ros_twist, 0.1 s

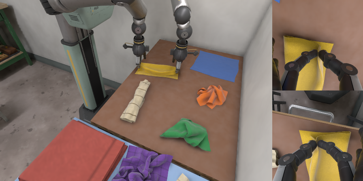R 358 -9 844, 0 0 -100, -28 96 0, 0, tips 0 -10 146, 23 83 143, 0 7 148, -23 85 142. L 583 44 844, 1 0 -100, 28 -96 0, 0, tips 0 11 146, 23 -85 142, 0 -6 149, -23 -87 141. Base. Camera 725 -750 1429, -34 63 -70, 89 45 -2

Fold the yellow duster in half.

right_twist: {linear: {x: 0.006, y: -0.030, z: 0.014}, angular: {x: 0.00, y: 0.00, z: 0.00}}
right_gripper: {position: 0.000}
right_thumb: {thumb_x: 0.000, thumb_y: 0.000, thumb_z: 0.000}
right_index: {index_x: 0.000, index_y: -0.011, index_z: 0.001}
right_middle: {middle_x: 0.000, middle_y: 0.000, middle_z: 0.000}
right_ring: {ring_x: 0.000, ring_y: 0.000, ring_z: 0.000}
left_twist: {linear: {x: 0.009, y: -0.042, z: 0.021}, angular: {x: 0.00, y: 0.00, z: 0.00}}
left_gripper: {position: 0.000}
left_thumb: {thumb_x: 0.000, thumb_y: 0.000, thumb_z: 0.000}
left_index: {index_x: 0.000, index_y: 0.000, index_z: 0.000}
left_middle: {middle_x: 0.000, middle_y: 0.000, middle_z: 0.000}
left_ring: {ring_x: 0.000, ring_y: 0.012, ring_z: 0.010}
cmd_vel: {linear: {x: 0.000, y: 0.000}, angular: {z: 0.00}}
